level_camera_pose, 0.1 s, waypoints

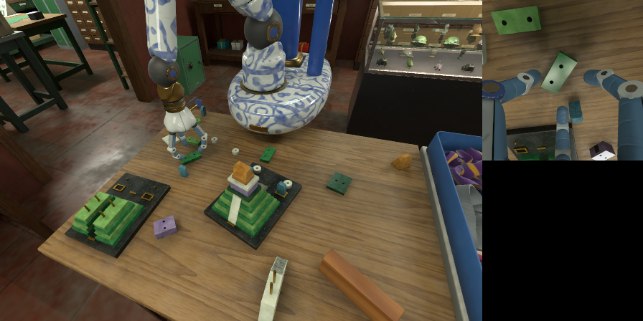R -202 464 555, 1 100 0, 49 0 -87, 61, tips 0 -39 147, 33 19 147, -33 19 147. Base. Camera 1318, -5 69 72, 100 7 0
R450616389501600500549500413061t500500500i500500500m500500500 B500500500

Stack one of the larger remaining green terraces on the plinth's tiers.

R450621389500600500550500414060m500499500
